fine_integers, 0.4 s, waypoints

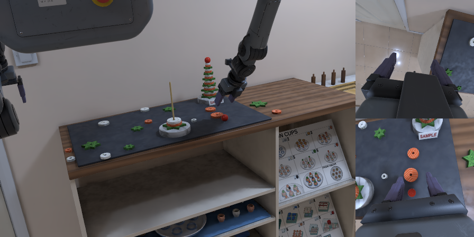R 391 -563 85, 63 6 -77, 10 -100 0, 58. L 511 227 210, 29 0 -96, 0 -100 0, 94. Base. Camera -824 73 513, 89 -31 -34, -36 -93 -10
39107,-56284,8462,-29189,-1395,-10520,5777,51149,22711,21015,31055,33,4681,9400,0,0,0

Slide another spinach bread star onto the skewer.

43661,-70185,6092,-30257,2898,-9960,5777,51150,22709,21012,31053,32,4677,9400,-13,-18,-2
